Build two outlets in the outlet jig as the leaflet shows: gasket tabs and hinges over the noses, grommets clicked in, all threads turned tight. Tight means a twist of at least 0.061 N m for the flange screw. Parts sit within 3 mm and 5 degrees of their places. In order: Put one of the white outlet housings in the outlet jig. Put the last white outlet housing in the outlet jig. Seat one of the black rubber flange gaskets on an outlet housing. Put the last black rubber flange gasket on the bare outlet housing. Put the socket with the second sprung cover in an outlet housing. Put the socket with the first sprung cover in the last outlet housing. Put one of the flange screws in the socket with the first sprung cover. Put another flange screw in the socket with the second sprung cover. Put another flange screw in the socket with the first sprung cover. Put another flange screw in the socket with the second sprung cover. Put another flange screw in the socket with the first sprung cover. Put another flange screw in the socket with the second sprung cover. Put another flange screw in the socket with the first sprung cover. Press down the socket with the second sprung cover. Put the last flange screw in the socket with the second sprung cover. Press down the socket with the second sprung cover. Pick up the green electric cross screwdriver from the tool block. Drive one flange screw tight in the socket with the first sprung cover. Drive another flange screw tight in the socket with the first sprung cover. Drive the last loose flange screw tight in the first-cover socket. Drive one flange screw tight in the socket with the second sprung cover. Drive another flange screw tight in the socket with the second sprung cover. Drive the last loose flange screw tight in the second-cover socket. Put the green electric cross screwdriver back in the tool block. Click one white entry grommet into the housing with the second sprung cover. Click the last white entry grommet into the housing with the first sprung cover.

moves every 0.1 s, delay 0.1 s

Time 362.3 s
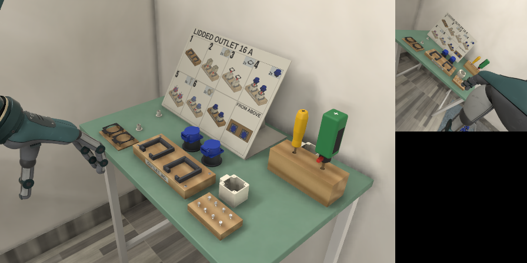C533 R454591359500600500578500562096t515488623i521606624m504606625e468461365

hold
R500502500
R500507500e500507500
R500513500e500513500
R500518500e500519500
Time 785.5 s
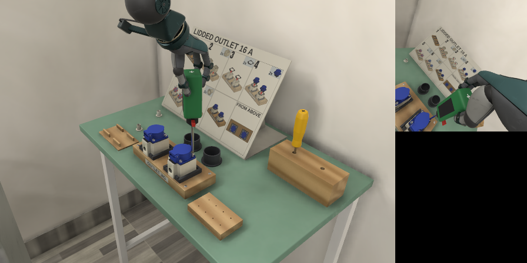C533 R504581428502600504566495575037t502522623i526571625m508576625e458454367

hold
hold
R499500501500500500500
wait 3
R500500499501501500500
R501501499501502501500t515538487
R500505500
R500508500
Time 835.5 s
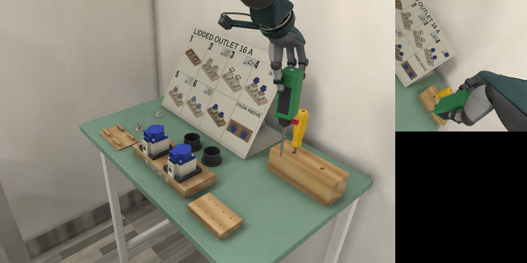C533 R559576422513598488567500574036t515520624i523570626m505572626e477467365

R549500496500504498500
R542500496501504498500
R534504497501503499500
R526508497500502499500t501540484
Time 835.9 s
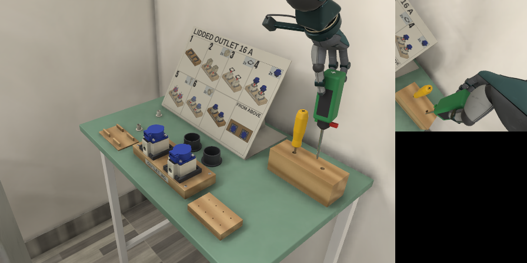C533 R580577421512598488572500569036t515520624i523570626m505572626e487481365

R515511498
R505511499
R501507500
hold
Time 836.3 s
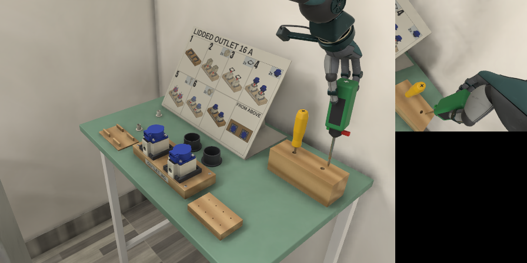C533 R585582421513598487573500568036t515520624i523570626m505572626e491489366

hold
hold
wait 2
R499498500
R497498501
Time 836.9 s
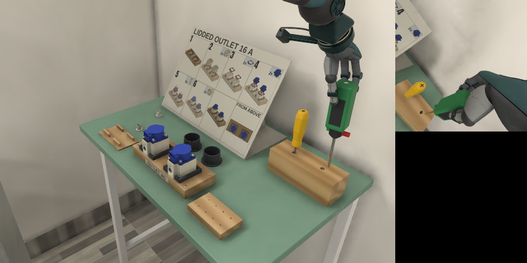C533 R585582421513598487573499569036t515520624i523570626m505572626e492490366

R496498502
hold
hold
R499499500
R498500500502503501500
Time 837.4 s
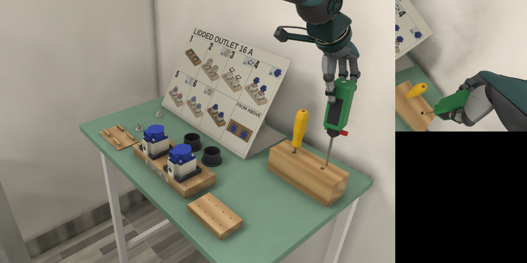C533 R584582421513598488573499569036t515520624i523570626m505572626e491489366

R497501499504505501500
R498501499503504500500
R500499499
Rt501540485
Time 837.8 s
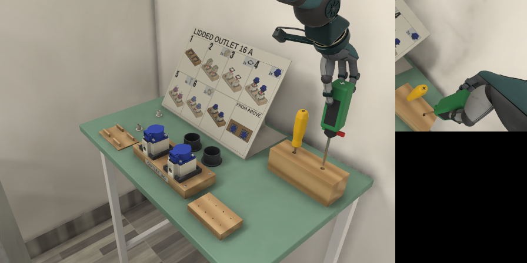C533 R583583421511599491576497565036t515520624i523570626m505572626e491488366

hold
hold
R501501500
R502504500499500501500
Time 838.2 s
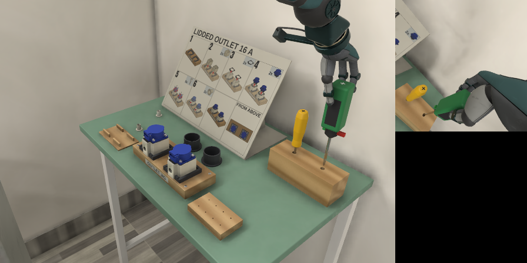C533 R584583421511599491576497565036t514520624i523570626m505572626e491488366

R501505499
R500504499
R500504500
R500504500
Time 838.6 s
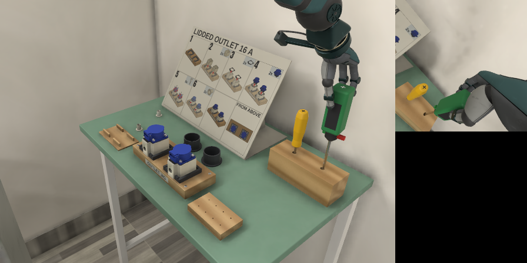C533 R584585421510599490576498565036t514520624i523570626m505572626e492491366

hold
hold
R499499499
hold
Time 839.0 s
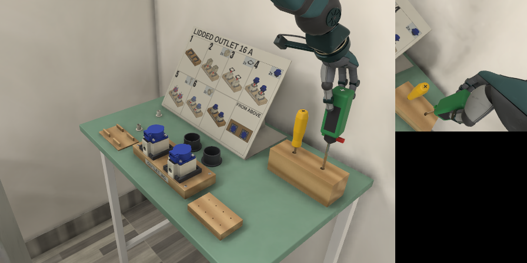C533 R584587421510599490576498565036t514520624i523570626m505572626e492492366

R500500500
R500508500
R500518500
R500523500
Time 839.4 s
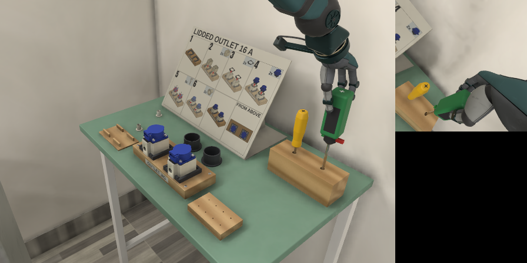C533 R584589421510599490576498565036t514520624i523570626m505572626e493493367

R500523500
R499519500
R499513500
R500506500
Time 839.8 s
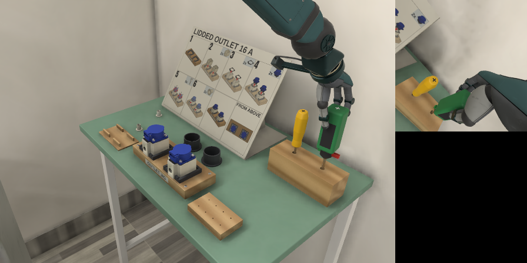C533 R584599421510599490576499565036t513520624i523570626m505572626e494500368

R500501499
hold
hold
R500500500t501531491i499486496m501482494
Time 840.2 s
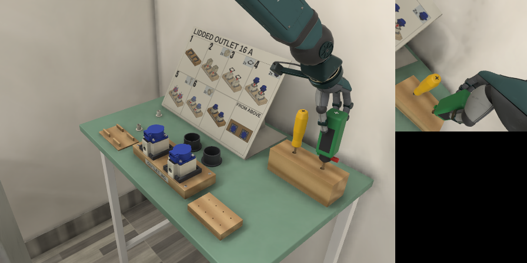C533 R584601421510599490576498565036t513520624i523570626m505572626e494501368

Rt500511498i500495499m501494498
Rt500499500i500501500m500501500
Rt500497500i500504500m499503500
Rt500496500i499505500m499505500
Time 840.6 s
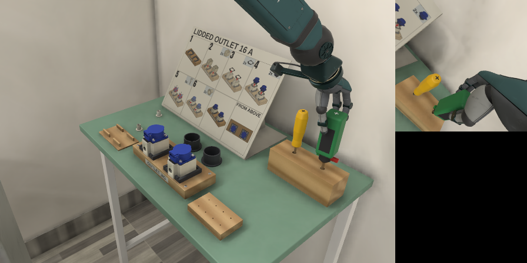C533 R584601421510599490576498565039t513518624i523570626m506573626e495501368

Rt501486499i500517499m500516499
Rt501486500i500516500m501516499
Rt501490500m501509499
Rt501497500i501504500
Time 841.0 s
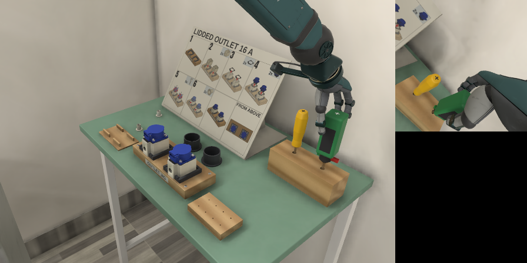C533 R584601421511599490576498565064t514507624i523585625m505587626e495501368

Rm501499500
Rt501501500
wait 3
R499497500
R500484500
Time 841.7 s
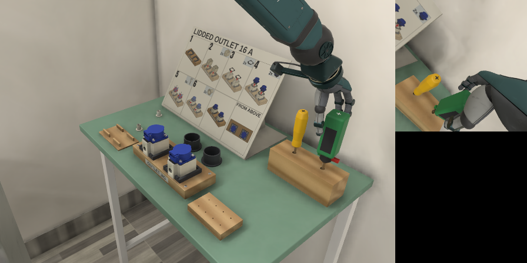C533 R584601421510599490576498565069t515505624i524589625m507589625e495501368

R498471501
R485470507501499501500
R468479516501497501500
R449497526501495501500
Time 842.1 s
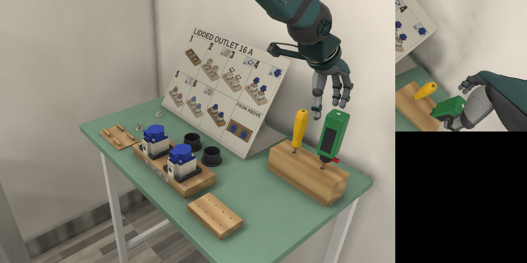C533 R579590424510599491575498566069t515505624i524589625m507589625e492493367

R435513533501493502500
R429520537502492502500
R426521538502491502500
R425521538501490503500
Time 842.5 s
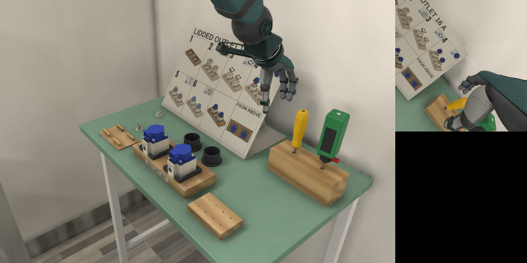C533 R551596437509599495568498574069t515505624i524589625m507589625e482482374

R425520539501490503500
R425521539501490503500
R425521539501489503500
R426521538501489503500
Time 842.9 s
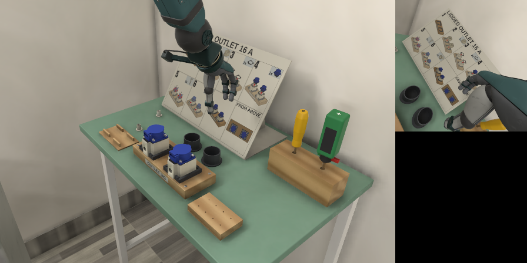C533 R518605452506600497555499583069t515505624i524589625m507589625e471481385

R428520537501489503500
R433518535501490502500
R439516531501491502500
R447515527501492502500
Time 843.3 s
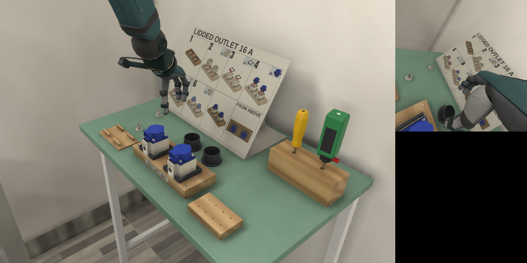C533 R488613467503600499541500591069t515505624i524589625m507589625e459486395

R454516524501493502500
R463517519501495502500
R472518514501496501500
R482519509
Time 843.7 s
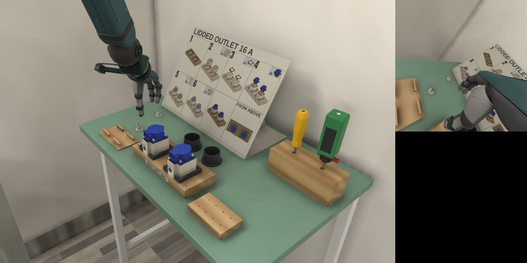C533 R470620475500600500532500595069t515505624i524589625m507589625e450492402

R491518504500499501500
R496510502
hold
hold
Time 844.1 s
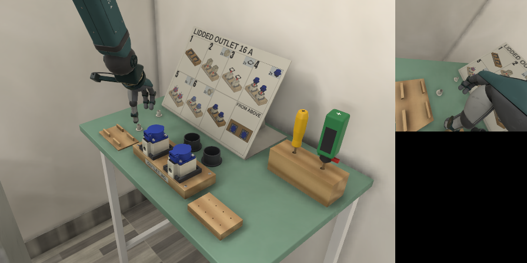C533 R466626477500600500531500595069t515505624i524589625m507589625e447498405

hold
hold
hold
R501500500
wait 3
Rm500499500
Rt500496501i498505501m499488498
Rt500490500i495511500m498466481
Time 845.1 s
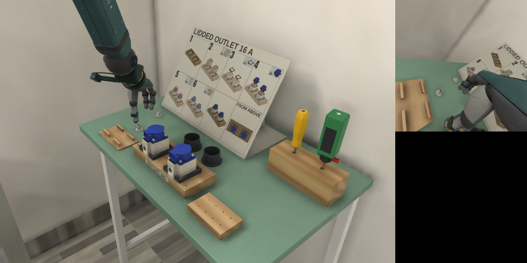C533 R467626477500600500531500595069t515505624i524589625m507588625e447498405

R500500501t500486499i494513499m499459463
Rt500487498i493511498m501469458
Rm501487471
hold
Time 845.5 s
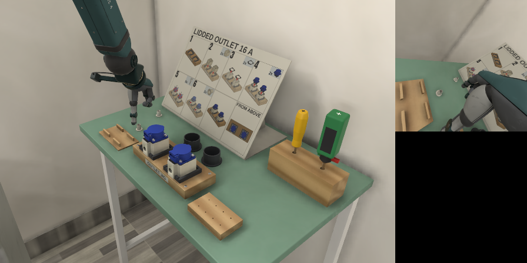C533 R467626477500600500531500595070t515489624i517605624m506545585e447498405

Rm500499494
Rm500500495
B504500500
B516500500
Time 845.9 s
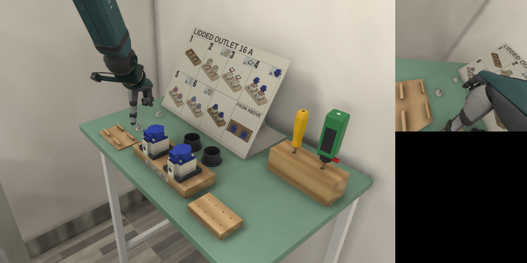C533 R467626477500600500531500595071t515488623i515604624m506543575e447499405

B530500500
B536500500
B530500500
B516500500
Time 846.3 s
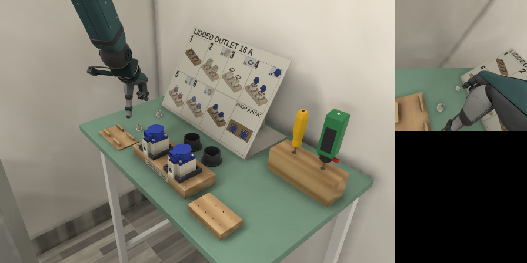C533 R461627489500600500531500595071t515488623i515604624m506543574e443498415

hold
hold
hold
R499501501
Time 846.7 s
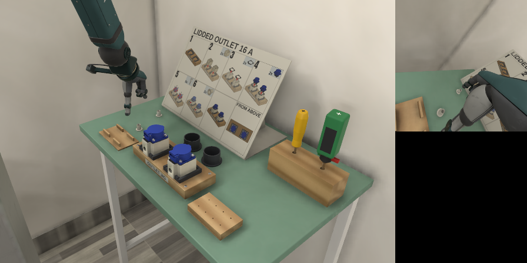C533 R460626490500600500531500595071t515488623i515604624m506543574e441498418

hold
hold
hold
hold
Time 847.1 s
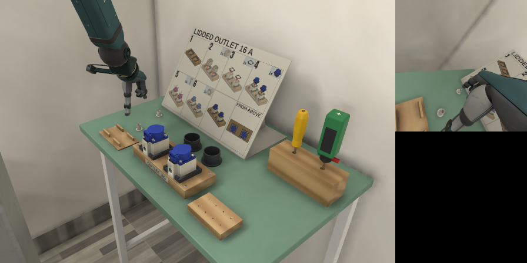C533 R460626490500600500531500595071t515488623i515604624m506543574e441498418

R499504499501493494500t500503501i500496501
R498509498503486488500t500512501i500487501
R496514498504481483500t500511501
R495517498504477478500t500512500i500492499
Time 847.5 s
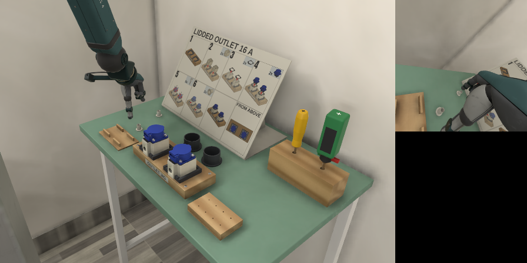C533 R460629490512599504517494598059t515495625i515594627m506543574e440500419

R495520497504475474500t500509496i500492489
R495520496505474471500t500511490i500489483
R495519496505477472500t501512483i501490484
R495517497504481474500t500509486i501491491
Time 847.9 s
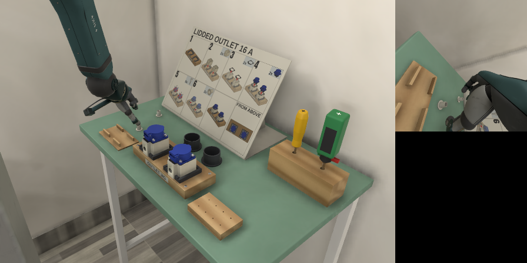C533 R459637489545587522475488596038t516509618i515580613m506543574e438509421

R496515497504484477500t501511491i502490497
R496513498503487480500t501511497i501493500
R497511498503490483500t501510499i501495500
R498508498502492487500t500502500i500496500
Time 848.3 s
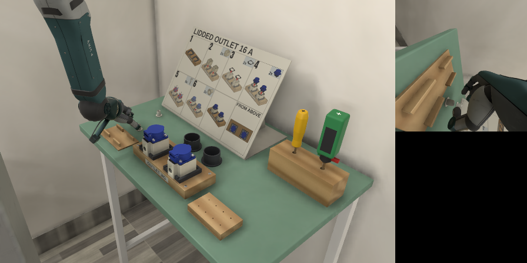C533 R458642489563567540451495587020t517522607i517570608m506543574e436519422

R498504499501496493500t500499500
Rt500499500
R500500500t500503500
R500500500500500500500t500501499i500498499
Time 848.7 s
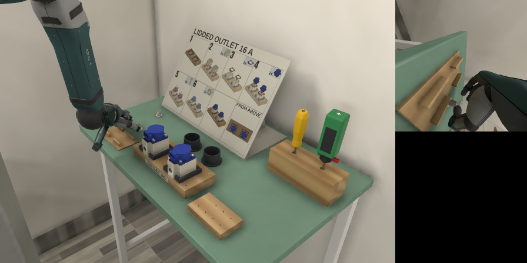C533 R458644489567560544446499584017t517524607i517567608m506543574e436524422

R501501501t500503500i500499500
R506505503500500499500t500504498i501495498m500500499
R510508505500501499500t501509497i502491496m501500497
R510509505t500501500i500499500m500500501
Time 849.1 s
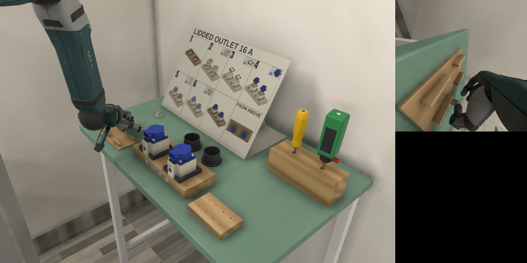C533 R460645490568559544446499584011t517528606i518564607m506543573e436525422

R508507505500501499500i499504502
R505504503t500496502
hold
hold
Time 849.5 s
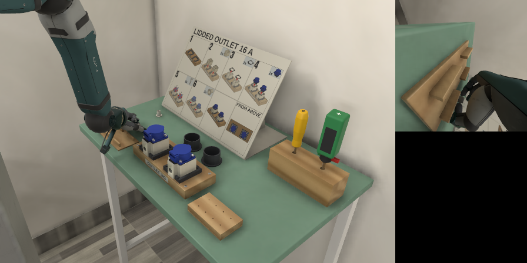C533 R463648491569559543447500585012t517528606i517566608m506543574e437529421

hold
hold
hold
R499500500
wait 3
Rt500505500i500495500
hold
Ri501495500
Ri501495500
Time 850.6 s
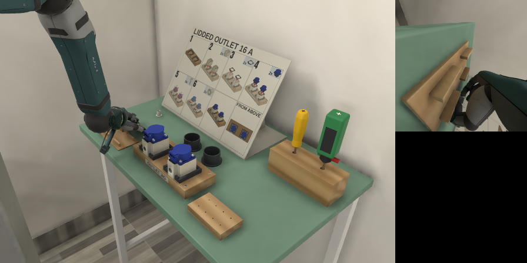C533 R462648491568559543447500585008t517531607i518563608m506543574e437529421

Rt500501500
Rt500498500i500499500
Rt500499499i500498499m500500499
Rt500503500i500499500m500501500
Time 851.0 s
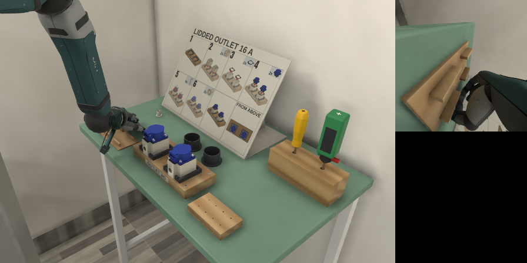C533 R462648491568559543447500585004t517532607i519559608m506543574e437529421

Rt500501499i500498499m500500499
Rm500500498
Rt500500499i500498499
Rm500500498
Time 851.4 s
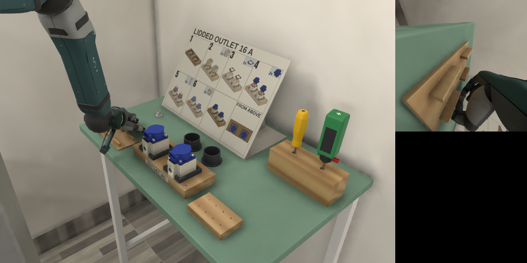C533 R462648491568559543447500585003t517533606i518558608m506543573e437529421

Rm500500498
hold
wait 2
R500499500
R500493500499501502500
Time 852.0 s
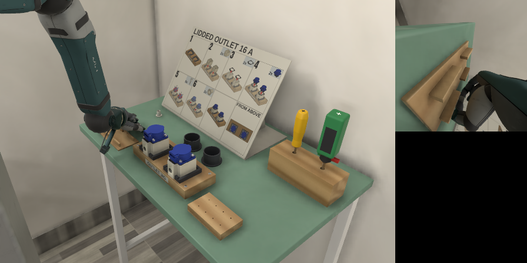C533 R462648491568559543447500585003t517533606i518558607m506543570e437529421

R501487500499503505500
R503489499499508512500
R505495499499512519500
R507498500499517525500
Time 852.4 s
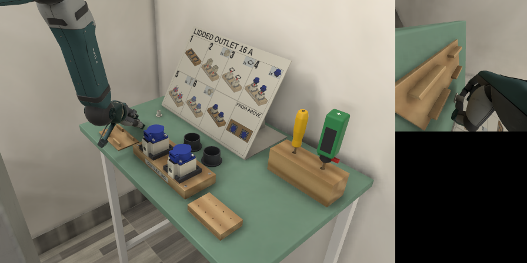C533 R463644491565566539452496588003t517533606i518558607m506543570e438524422

R508499500498521529500
R508498500498523529500
R508499499498524528500
R508499499498524527500
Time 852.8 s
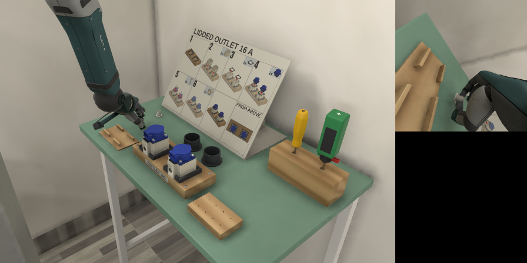C533 R465645490542589520484485598003t517533606i518558607m506543570e441519421

R507499499498524525500
R506500498499522522500
R506500499499520518500
R505500499499517515500
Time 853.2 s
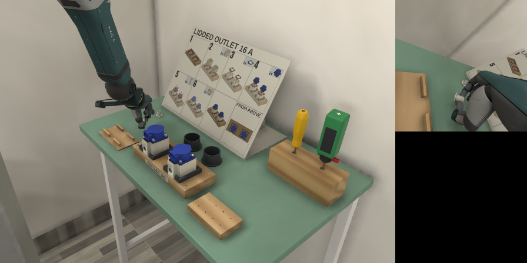C533 R467645489510599507525490596003t517533606i518558607m506543570e445516420

R504501499499514512500
R503505500499510508500
R502509499499506505500
R501509499500503502500
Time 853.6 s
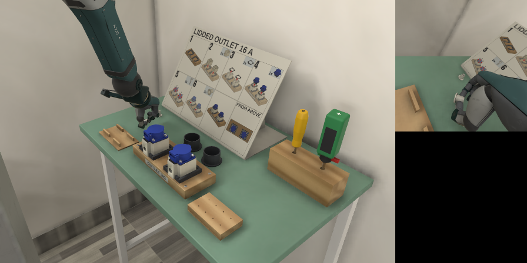C533 R468646489493600505546499589003t517533606i518558607m506543570e446517419

R500506500
R501503500
R501502499
R501502499498496497500
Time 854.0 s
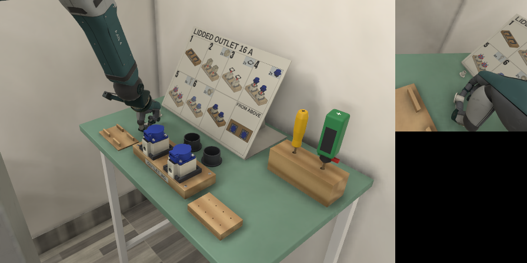C533 R468649489491599505549500587003t517533606i518558607m506543570e446520419

R501502499497491494500
R501501500496486491500
R500501500495482488500
R500501500495481487500
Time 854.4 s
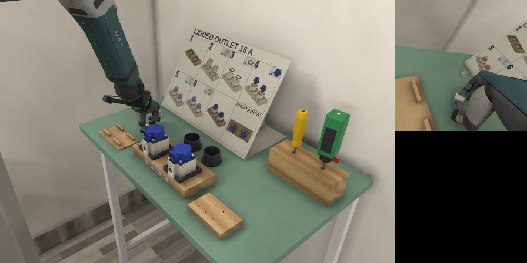C533 R469650489499600501537500593003t517533606i518558607m506543570e446521419

R500500500497482487500
R500500501498489492500
R500500501499496497500
hold
